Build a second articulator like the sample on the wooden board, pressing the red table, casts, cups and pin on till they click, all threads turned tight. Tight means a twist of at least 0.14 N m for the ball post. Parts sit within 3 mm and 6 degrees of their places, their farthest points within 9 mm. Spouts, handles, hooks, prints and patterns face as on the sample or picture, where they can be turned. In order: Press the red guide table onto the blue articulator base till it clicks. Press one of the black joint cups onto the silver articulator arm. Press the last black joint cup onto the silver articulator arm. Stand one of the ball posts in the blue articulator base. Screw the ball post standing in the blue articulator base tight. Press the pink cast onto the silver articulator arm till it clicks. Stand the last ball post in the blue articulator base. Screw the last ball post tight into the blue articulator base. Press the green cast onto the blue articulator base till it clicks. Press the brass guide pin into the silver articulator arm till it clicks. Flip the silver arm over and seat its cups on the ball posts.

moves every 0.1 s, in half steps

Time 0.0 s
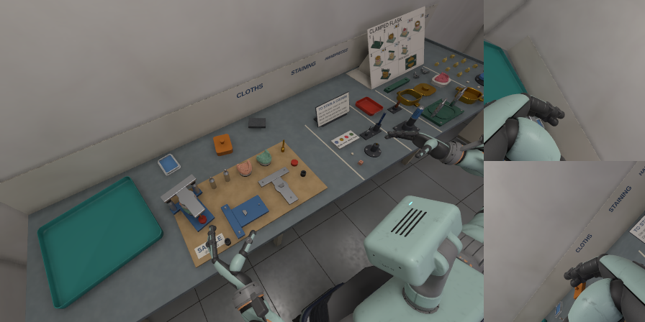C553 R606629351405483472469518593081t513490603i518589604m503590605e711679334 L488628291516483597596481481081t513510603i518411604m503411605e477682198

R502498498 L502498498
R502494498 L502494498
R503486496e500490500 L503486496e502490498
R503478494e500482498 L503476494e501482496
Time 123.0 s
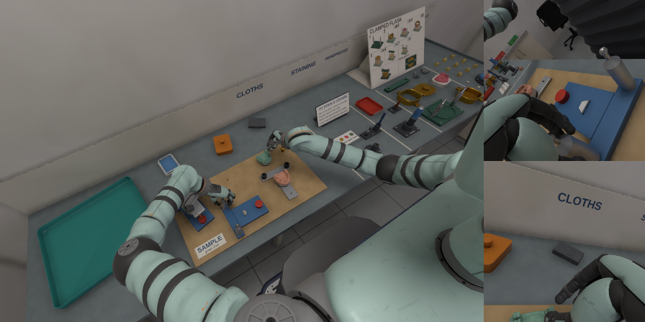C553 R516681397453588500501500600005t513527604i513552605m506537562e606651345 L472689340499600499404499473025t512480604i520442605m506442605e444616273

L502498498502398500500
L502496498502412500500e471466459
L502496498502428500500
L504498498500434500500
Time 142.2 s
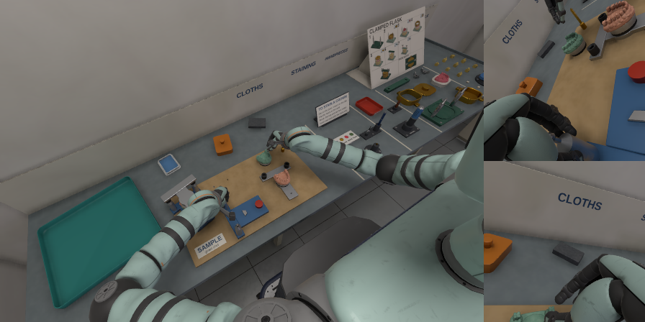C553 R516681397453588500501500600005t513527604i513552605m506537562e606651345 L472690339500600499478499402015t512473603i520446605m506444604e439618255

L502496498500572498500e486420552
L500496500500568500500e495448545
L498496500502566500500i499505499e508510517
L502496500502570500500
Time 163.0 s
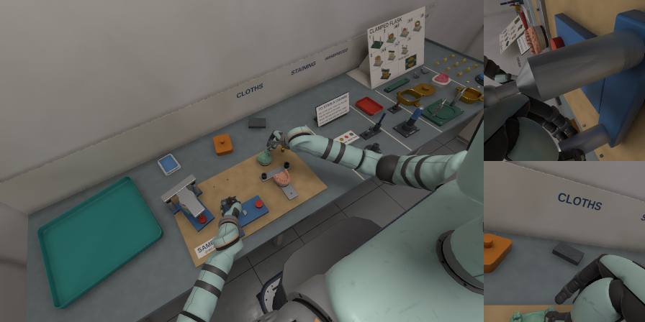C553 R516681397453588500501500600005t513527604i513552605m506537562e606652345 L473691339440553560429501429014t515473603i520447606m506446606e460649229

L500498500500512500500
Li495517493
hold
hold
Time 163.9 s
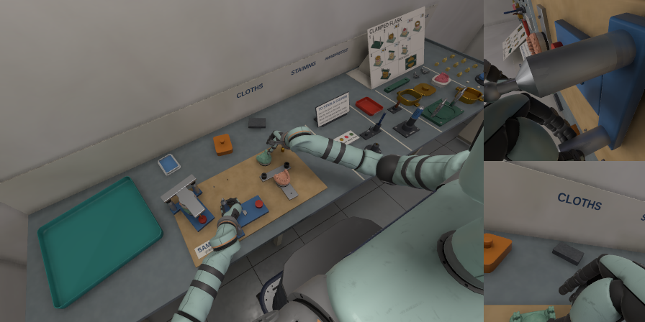C553 R516681397453588500501500600036t513509607i513573608m504543588e606652345 L473691339444553563426501433013t514474603i518449605m508447605e458647229

Rm501545517
Ri505509498m502527503 Li499518493m496518491
Rm502513499
hold
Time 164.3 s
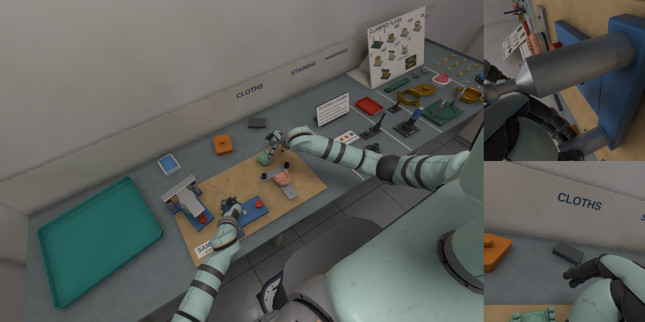C553 R516681397453588500501500600081t513490603i520588605m505588605e606652345 L473692338444554563426501433013t513474603i518449605m504447605e458647229

hold
hold
Lt502470486
R502498498t500505501i500495501m500497500 Lt501476491i499514495m502514493
R504508498m500495500 Lt500492498i500505499m501505499
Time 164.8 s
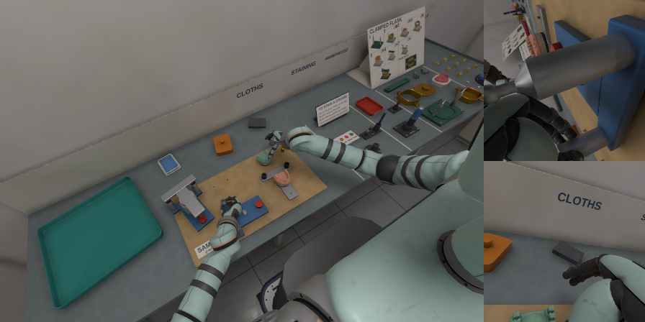C553 R516682397453588500501500600081t513492604i520586605m506589605e606652345 L473692339444554563425501433014t512474604i518449606m502447605e458647230

R506518497m500495500 Lt501500500i500499500m500499500
R508522499 L498492502t500501500i500499500m499499500
R508520499 Lt500501499i499498499m499498499
R506512497 L498494502t499501499i499498499m499498499
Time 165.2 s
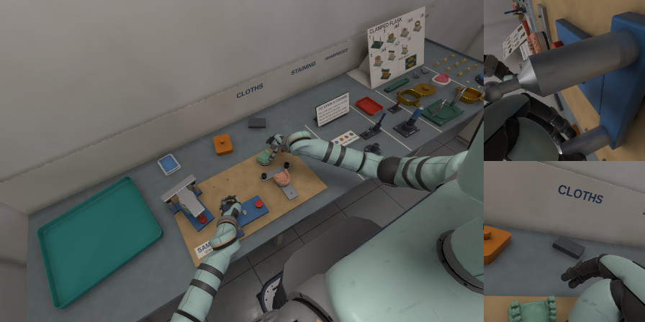C553 R517687397453588500500500600077t513494604i520584605m505585605e607652344 L473691339444553563425501433019t514477604i518446605m502445605e458647230

L500492500t499505500i499493500m500494500
L507490493t499508500i501490500m502493500
L512486484t499508501i502492500
L517476474t500504501i502497500m503497500
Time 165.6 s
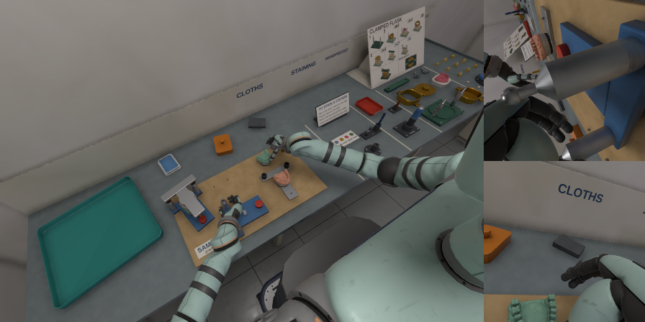C553 R517687397453588500501500600077t513494604i520584605m505585605e607653343 L474689337444553563426501433034t512484604i519437605m503438605e458646228

L518468466500496500500t500501501
L497462458500490500500t500499500i501501500
L468458454500484502500m501500500
L452454452500480502500e488470451
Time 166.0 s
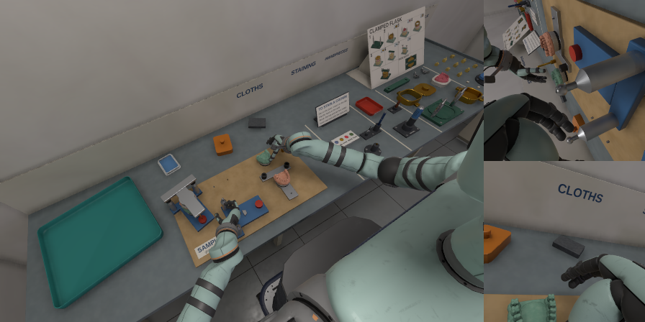C553 R518687397453588500501500600077t513494604i520584605m505585605e607653343 L471680327438553558432500427033t512484604i520438605m505438605e457644220

L446452450500478500500e486466451
L450456454500480500500e490470455
L459464461500484502500e495476462
L471472473502488502500e497482474
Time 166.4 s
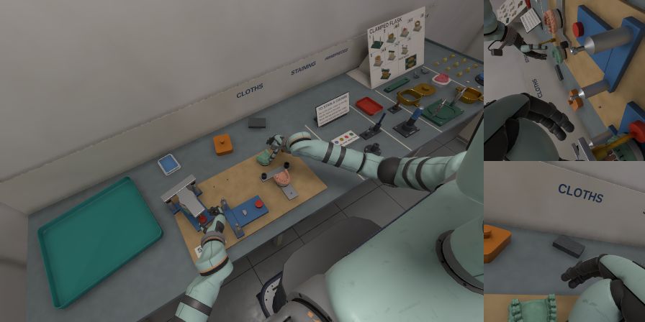C553 R517687397453588500501500600077t513494604i520584605m505585605e607653343 L460672318431553549442500418033t512484604i520438605m505438605e454636210

L484482484502492500500
L493490493500496500500
hold
hold
hold
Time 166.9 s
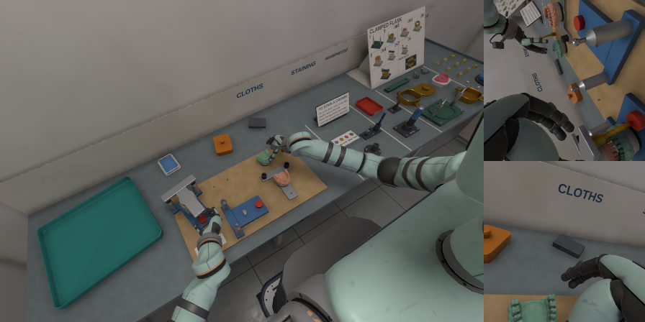C553 R517687397453588500501500600077t513494604i520584605m505585605e607653343 L458671316430553547444501417033t512484604i520438605m505438605e454635208

hold
hold
L504498500
hold
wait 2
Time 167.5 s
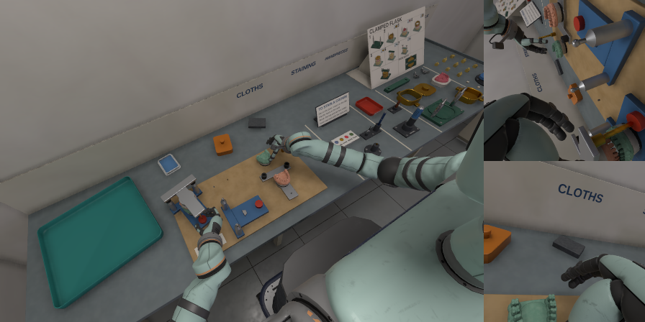C553 R517687397453588500501500600077t513494604i520584605m505585605e607653343 L459671316430553547444501417033t512484604i520438605m505438605e454635208

R500506500
R496516500500502500500
R490526499
R488534497
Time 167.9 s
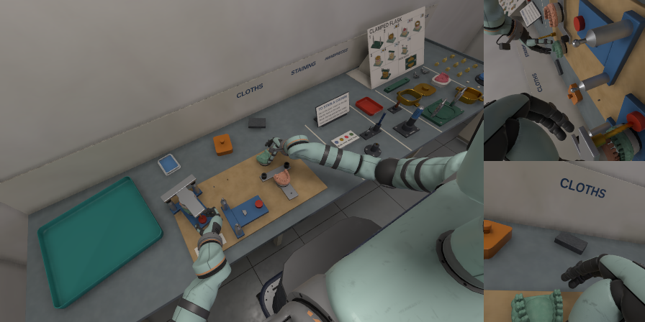C553 R516692397453588501501500600077t513494604i520584605m505585605e605653343 L459671316430553547444501417033t512484604i520438605m505438605e454635208

R490536497e486496502
R490532499t500504500i500497500m500497500
R492524501t500507500i500495500m500495500
R496518499m500495500
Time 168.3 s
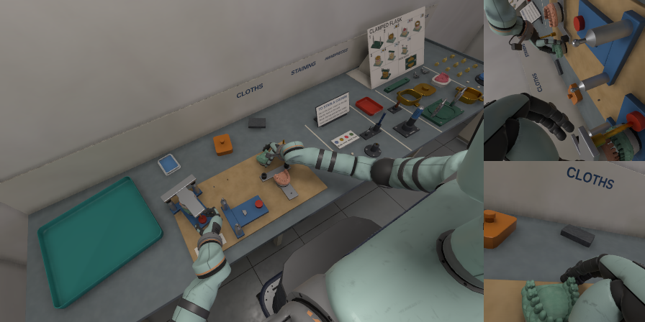C553 R513699397453588501501500600069t513499604i520580605m505581605e602652343 L459671316430553547444501417033t512484604i520438605m505438605e454635208

R498512498t500506500i500496500m500495500
Rt500507500i500495500m500495500
Rt500507500m500495500
R502498500t500506500i500495500m500495500
Rt500501500i500501500m500495500
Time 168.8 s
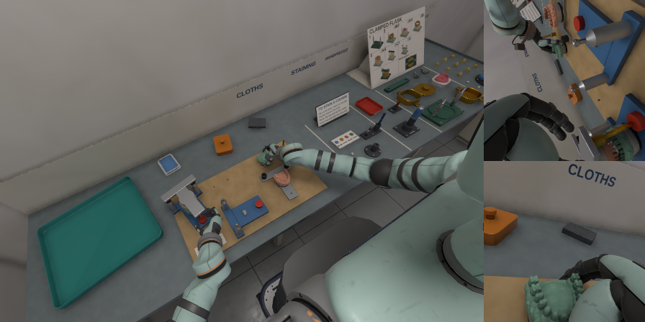C553 R513701397453588501501500600058t513505604i520576605m505576605e601653342 L459671316430553547444501417033t512484604i520438605m505438605e454635208

Ri500501500m500495500
Rm500495500
Rm500495500
Rt500503500i500499500m500499500
Rt500511500i500495500m500497499
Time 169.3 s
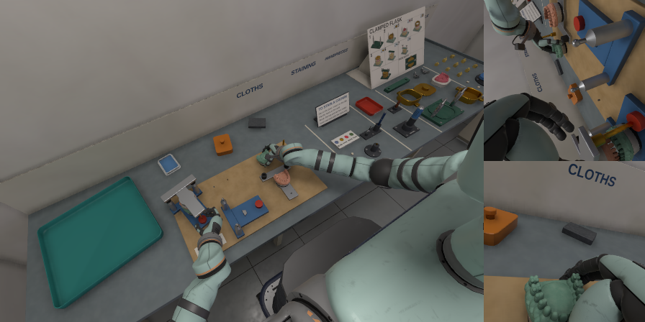C553 R513701397453588501501500600056t513505604i520577605m505570605e601653342 L459671316430553547444501417033t512484604i520438605m505438605e454635208

Rt501519499i499491500m500494499
Rt501523497i499490500m500490498
hold
R502494498t500522497i499490500m500488498
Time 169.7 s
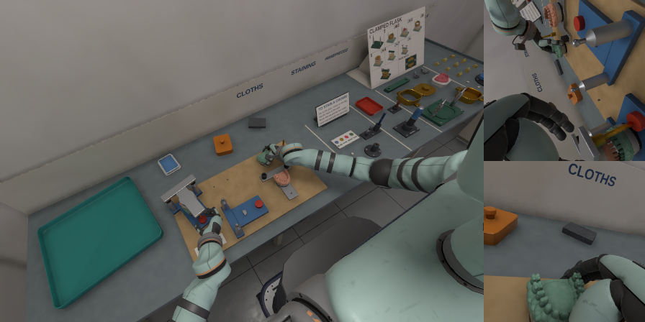C553 R513701397453588501501500600051t513508604i520574605m505571605e601653342 L459671316430553547444501417033t512484604i520438605m505438605e454635208

R502484498
R501472496500496500500
R496462482500488500500 L504496498
R490454467500478500500
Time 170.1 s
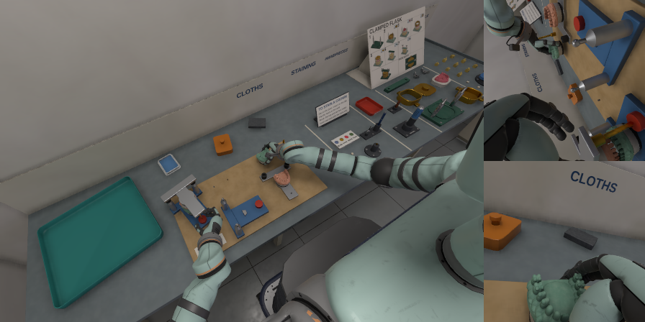C553 R512696395453588499497500600051t513508604i520573605m505570605e603652343 L459671316430553547444501417033t512484604i520438605m505438605e454635208

R486456455500470500500
R484462450500466500500e521488520
R481470446500464500500
R479478446500462500500
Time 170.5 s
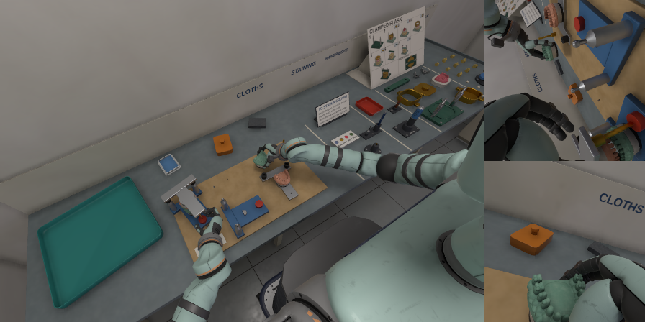C553 R508688384455588488473500596051t513508604i520573605m505570605e607651346 L459671316430553547444501417033t512484604i520438605m505438605e454635208

R479486446500462502500
R479492446498462502500
R479496444498462500500
R479498446500462500500
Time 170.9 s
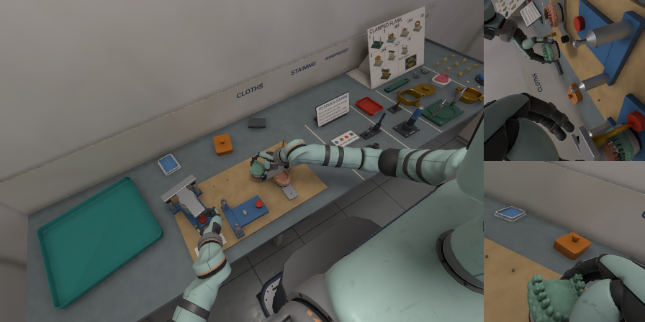C553 R504687371460588475447500585051t513508604i520573605m505570605e607648349 L459671316430553547444501417033t512484604i520438605m505438605e454635208

R479496446500462500500
R479496444500462500500
R479496444498462500500
R479496446498462500500
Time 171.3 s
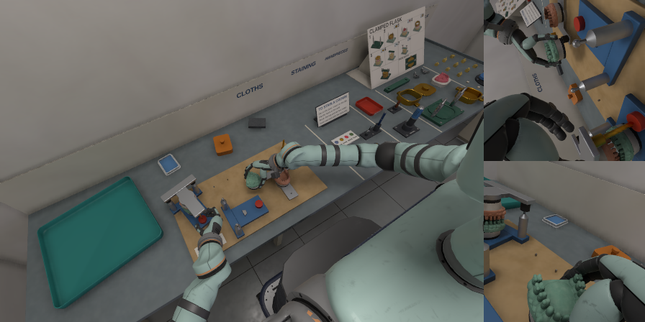C553 R499687359469588465425500566051t513508604i520573605m505570605e605644353 L459671316430553547444501417033t512484604i520438605m505438605e454635208

R479498446500462500500e474474521
R479502446500462500500e470476518
R479508444498464500500e465482510
R479512444500464500500
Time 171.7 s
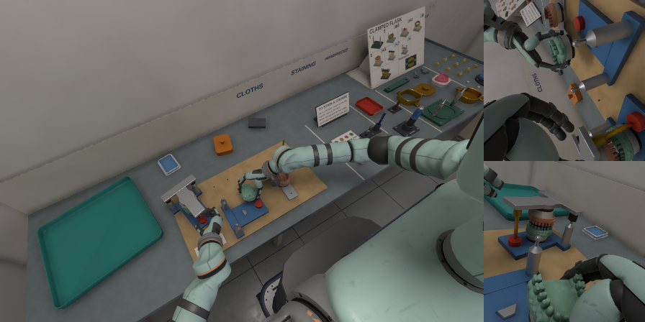C553 R495689347480588458409500543051t513508604i520573605m505570605e598640356 L459671316430553547444501417033t512484604i520438605m505438605e454635208

R480514448500466500500t502522497
R480516454500468502500
R488512467500476502500
R495506478500486500500
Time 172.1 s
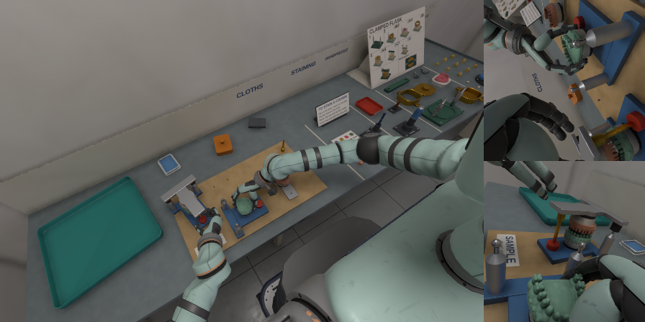C553 R491693337490588455402499520051t513508605i520573605m505570605e590639355 L459671316430553547444501417033t512484604i520438605m505438605e454635208

R499500490
R502498498
hold
hold
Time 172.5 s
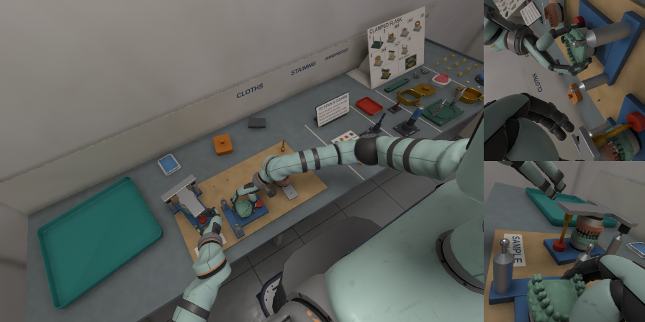C553 R490693335491589454402500518051t513508605i520573605m505570605e589639355 L459671316430553547444501417033t512484604i520438605m505438605e454635208

R502500500504498500500
R502502500508496497500
R502504498508496497500
R502508498506498499500
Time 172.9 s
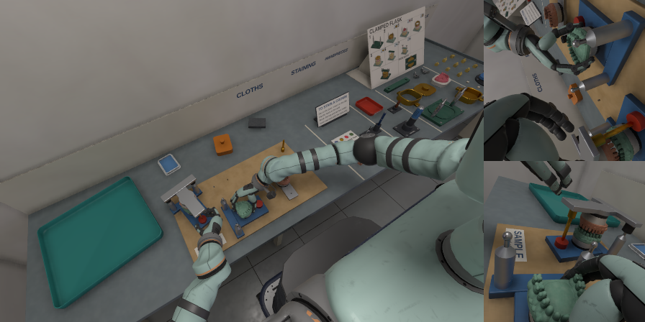C553 R490695335494590458401500516051t513508605i520573605m505570605e588638355 L459671316430553547444501417033t512484604i520438605m505438605e454635208

R502510500504498500500
R504508500
hold
R502498500
hold
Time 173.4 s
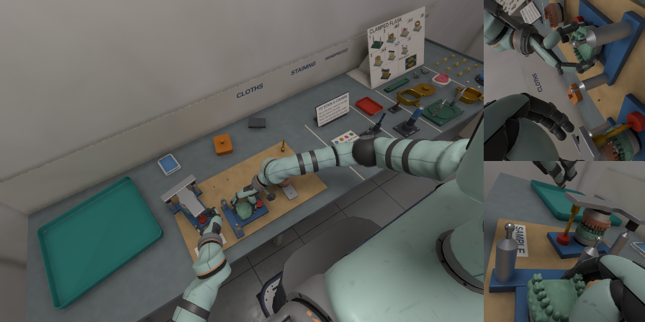C553 R490697335494591459401500515051t513508605i520573605m505570605e587639354 L459671316430553547444501417033t512484604i520438605m505438605e454635208

hold
R502500500t501528495i499488500m500486497
R502502500t503543486i498479498m499478494
R504506500t505552478i498474496m499473491
R504510500t505552477
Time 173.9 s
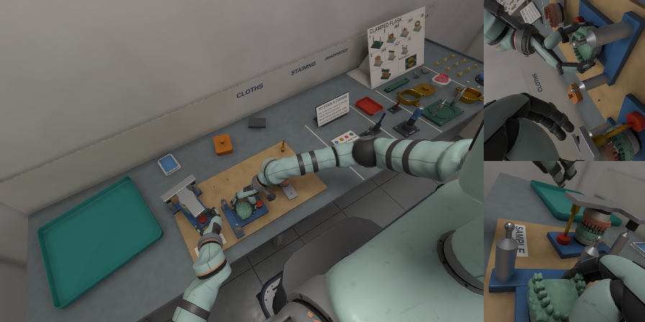C553 R490697335494591459401500515048t514509605i521570605m504569605e587639354 L459671316430553547444501417033t512484604i520438605m505438605e454635208

R504512500t505553475i497474495m500472490
R504516500
R502520500i497474495
R502522498
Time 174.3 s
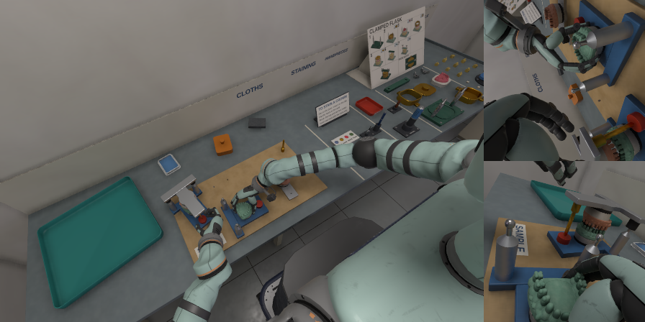C553 R490698335493591459401499515047t515509604i521570605m505568604e586639353 L459671316430553547444501417033t512484604i520438605m505438605e454635208

R504524500
R504528500
hold
hold
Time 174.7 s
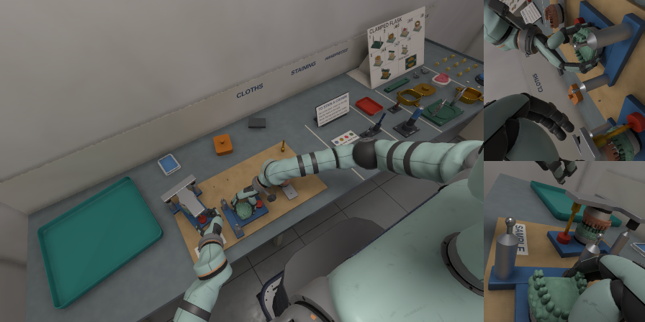C553 R490699335493591460401499515047t516509604i521569605m505568604e586640353 L459670316430553548444501417033t512484604i520438605m505438605e454635208

R504516498
R504508498t501543485i497481497m499480494
R504504498t500516498i499493500m500493499
R504500500t500499500i500501500m501500500
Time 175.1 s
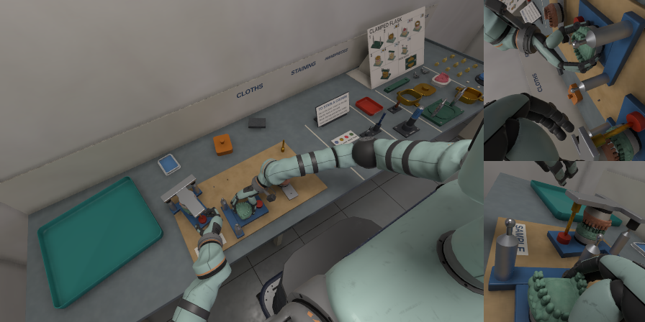C553 R490698335493591460401499515049t516507604i521570605m505568604e587640353 L459671316430553547444501417033t512484604i520438605m505438605e454635208

R504498500m500501500
Rt500499500i500502500m500501500
R506496497t500499500i500502500m500502500
R506492499t500496499i500505500m500505500
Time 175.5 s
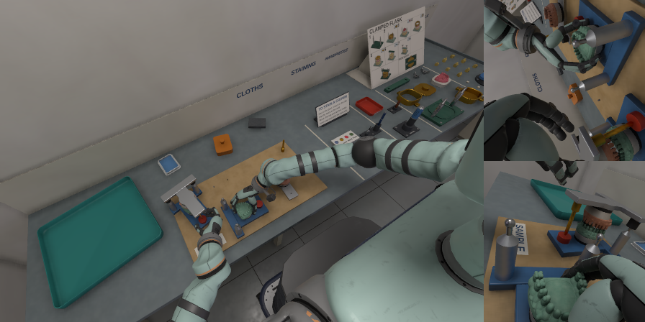C553 R490698335494591459401500515054t516505604i522573605m505571604e587639353 L459671316430553547444501417033t512484604i520438605m505438605e454635208

R504484501t499491499i499511500m500512501
R503470506t498489500i498517499m500518501
R503452512t497491501i498511500m500513501
R506440515i499503500m500505500
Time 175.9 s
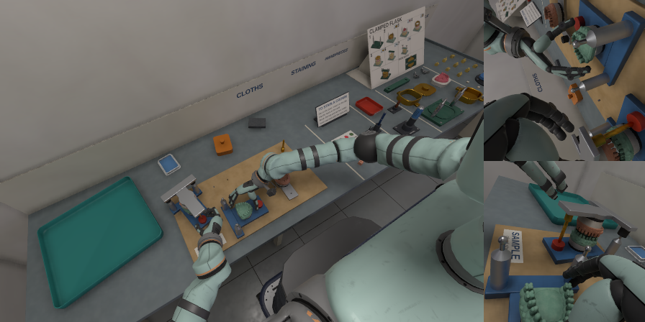C553 R490690337494591460401500515081t514494604i520589604m505587605e588637356 L459671316430553547444501417033t512484604i520438605m505438605e454635208

R506448513t499499500i500496501m500498500
R503462508500500500500t499501500m500497500
R502480504i500498500
R502492502
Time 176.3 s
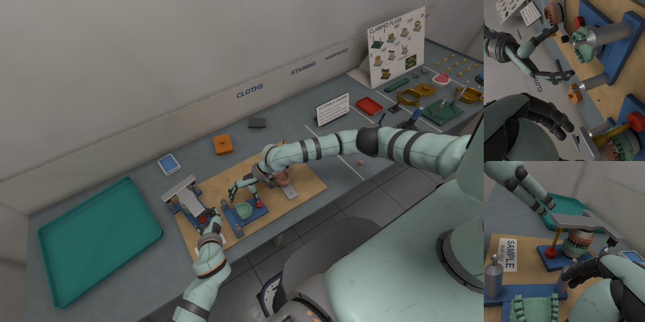C553 R491684339494591460401500515077t513494604i520584605m505585605e589633360 L459671316430553547444501417033t512484604i520438605m505438605e454635208

hold
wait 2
Ri499501500m500494500
Rt500498500i497503500m499476494
Rt500496499i494504499m499458476
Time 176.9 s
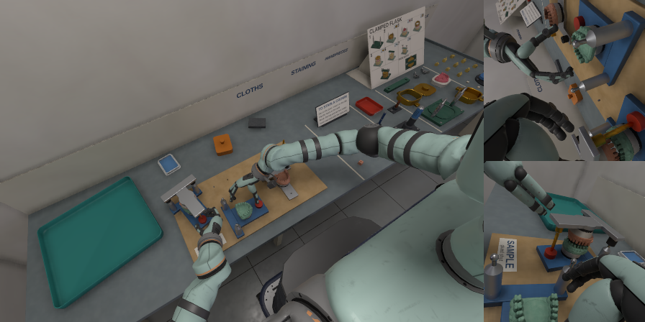C553 R491684339494591460401500515072t512493604i518586605m505570603e589633360 L459671316430553547444501417033t512484604i520438605m505438605e454635208

Rt500496499i494504499m500460463
Rt500497499m502475466
hold
hold
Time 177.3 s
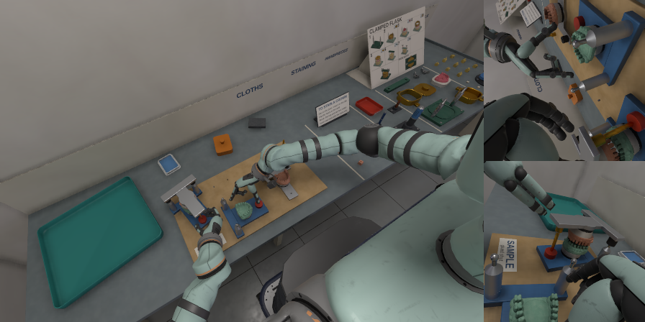C553 R491684339494591460401500515060t512490603i513588604m505537566e589633360 L459671316430553547444501417033t512484604i520438605m505438605e454635208

Rm500500495
hold
hold
hold
hold
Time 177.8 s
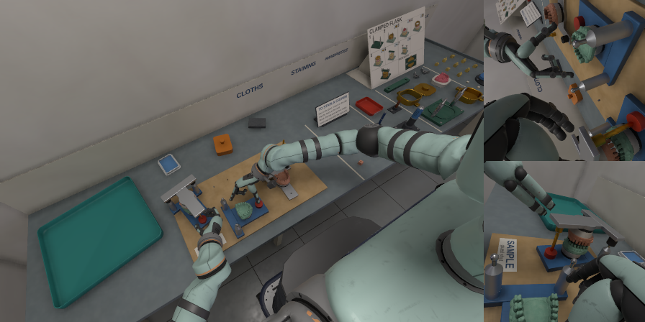C553 R491684339494591460401500515060t512490603i513588604m505537562e589633360 L459671316430553547444501417033t512484604i520438605m505438605e454635208

R509496509500504500500t500510501i499494501
R519496524502510500500t500516501i499489501
R534496546504516498500t500515501i500488501
R548494567506522497500t500513500i500492499
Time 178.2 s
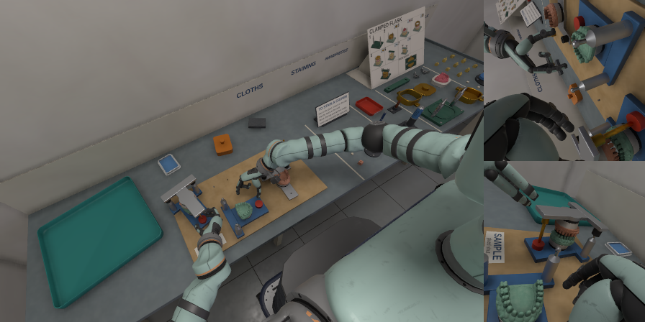C553 R496684347492592462403501524040t513504604i513576606m505537562e593632361 L459671316430553547444501417033t512484604i520438605m505438605e454635208

R556494578506528497500t500513500i500492499
R559494583505532495500t500514500i500490500
R561494587507532495500t500512500i500488500
R561496587507530495500t500509500i500488500
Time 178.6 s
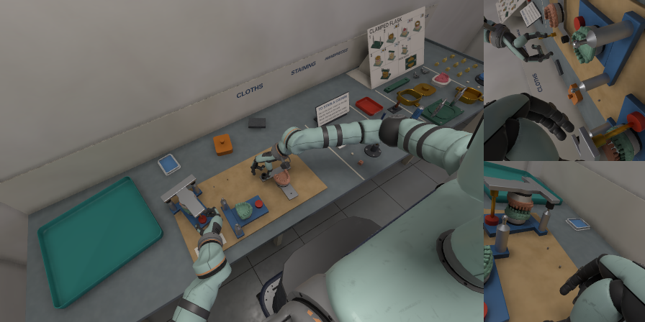C553 R508683367486594469412502547020t513518605i513564606m505537562e606630365 L459671316430553547444501417033t512484604i520438605m505438605e454635208

R559494585505530495500t500508500i500488500
R559494585507532495500t501504499i501493499
R559496585507532495500t502521493i503478493m500500498
R559494587508532497500t500502500i500497500m500499500
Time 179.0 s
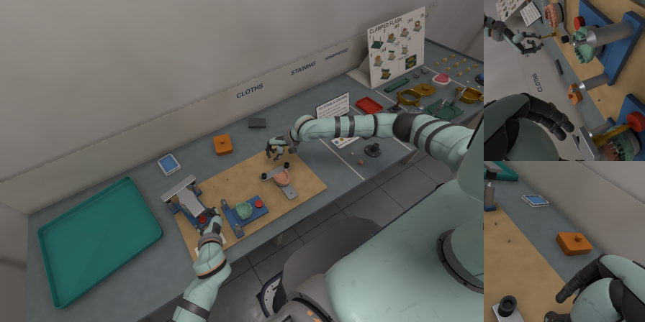C553 R520683387483596478426502567000t514531602i514548603m505537561e616628366 L459671316430553547444501417033t512484604i520438605m505438605e454635208

R559494585508532497500t501512496i502487496m500500499
R557494584507532495500t499492503i499508503m500500501
R554494580507530495500
R549496571505526495500
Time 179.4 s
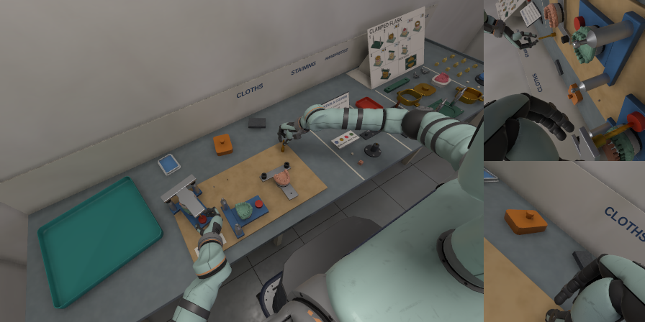C553 R532682406482597486443501582004t513528604i513551605m505537562e622626367 L459671316430553547444501417033t512484604i520438605m505438605e454635208

R535496552504518498500i499504501
R522496532504512500500
R512496513
hold
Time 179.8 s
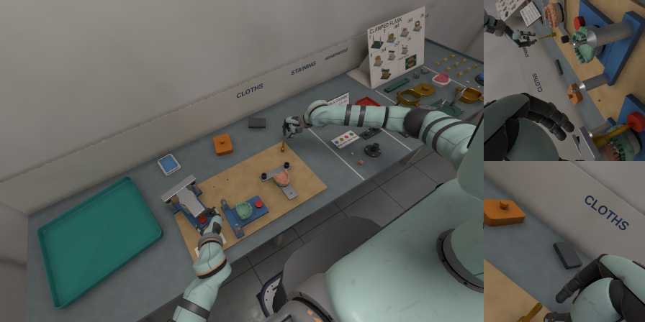C553 R536682412481598490450500586007t513525605i513553605m505537562e623625367 L459671316430553547444501417033t512484604i520438605m505438605e454635208

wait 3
R500498498
hold
hold
R500508496
R497520494
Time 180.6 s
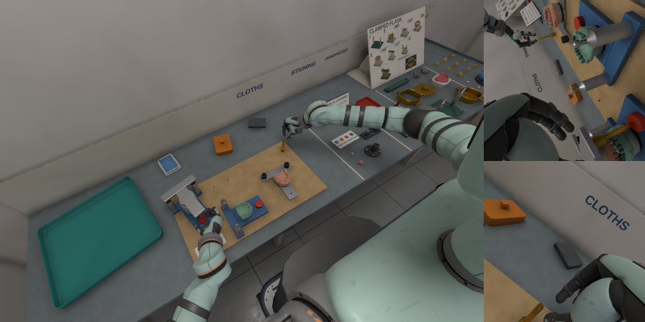C553 R536683412481598490449500586007t513525605i513553605m505537562e623625366 L459671316430553547444501417033t512484604i520438605m505438605e454635208

R495530495
R493538495e483514496
R491538493
R493534495
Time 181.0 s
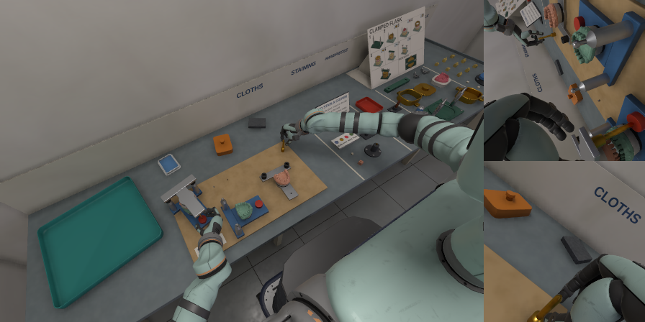C553 R534691411481598489449500586007t513525605i513553605m505537562e619629365 L459671316430553547444500417033t512484604i520438605m505438605e454635208

R498528496
R498522496t500503500i500497500
R498512496t500505500i500495500
R500504496t500505500
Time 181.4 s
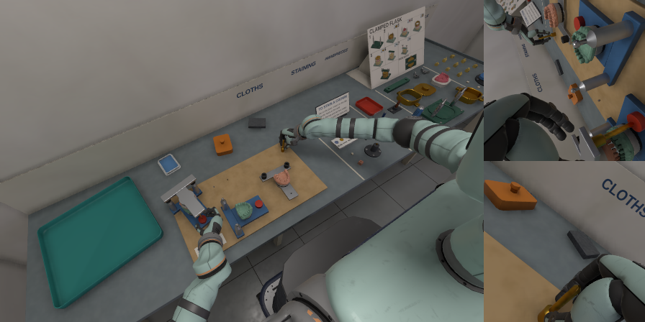C553 R533697410481598490449500586004t513527605i513552605m505537562e617632364 L459671316430553547444501417033t512484604i520438605m505438605e454635208

R502500498t500505500i501495500
Rt500505500i501495500
Rt500503500i500498500
Rt500504498i500496498
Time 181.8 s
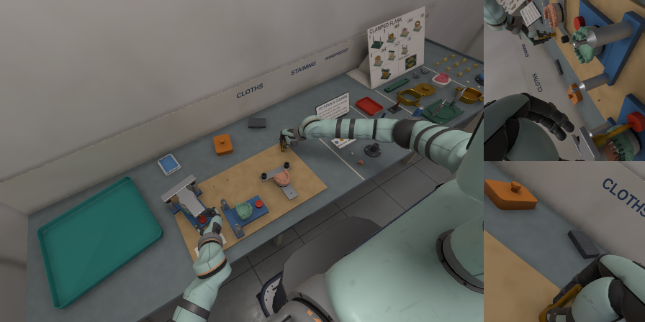C553 R533697410481598490449500586000t513531605i514548606m505537562e617632364 L459671316430553547444501417033t512484604i520438605m505438605e454635208

Rt501508497i501492497m500500498
R502496500t501511496i502489496m500500497
R500486498
R501472496i502489496m500500497
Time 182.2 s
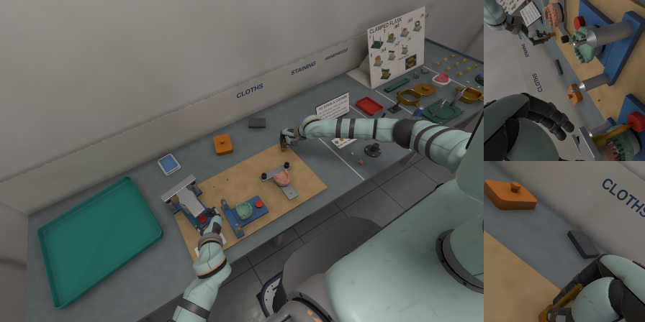C553 R533696410481598490449500586000t513532604i514547605m506537560e617631364 L459671316430553547444501417033t512484604i520438605m505438605e454635208

R503454490m500500497
R501438478500496500500
R503428461500494500500
R504426447500494500500t502511496m500500497
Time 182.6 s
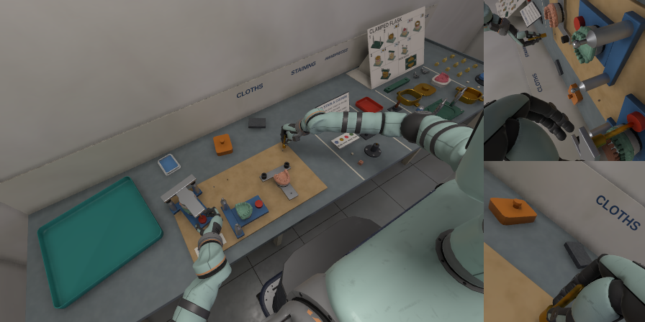C553 R533684405482598490448499585000t512532604i514547605m506537557e623627365 L459671316430553547444501417033t512484604i520438605m505438605e454635208

R503442429500490500500
R503464413500488500500
R504484405498486500500m500500498
R504494401498486498500e521506489
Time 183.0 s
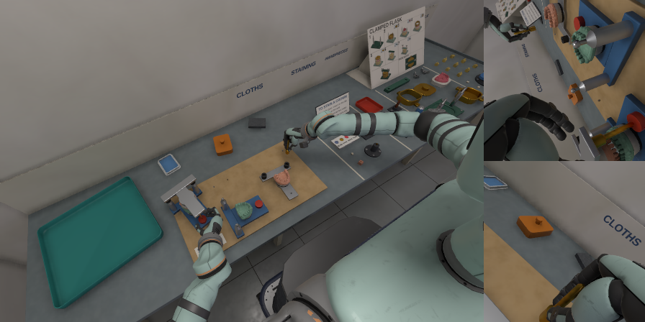C553 R534676388482598489441499581000t513532604i514547605m506537554e630626364 L459671316430553547444501417033t512484604i520438605m505438605e454635208

R504498401498486498500e515510488
R506504403500486500500e512518484
R505520407500488500500
R504536415498488500500
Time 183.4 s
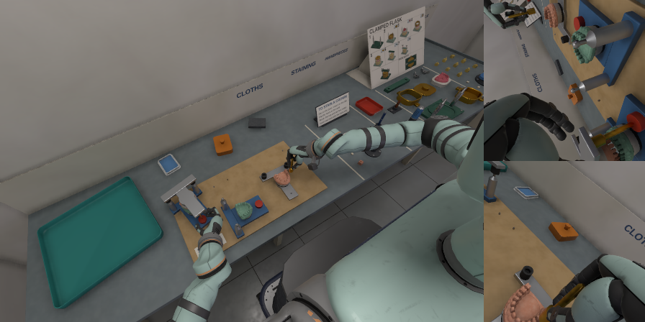C553 R535677369484598487434499575000t513532604i514547605m506537553e633631360 L459671316430553547444501417033t512484604i520438605m505438605e454635208

R502548431498490500500t502509497i501491497m500501499
R502554451498494500500t502505498i501495498
R502542469498496500500t502504499i501496499m500500501
R502526482m500499502
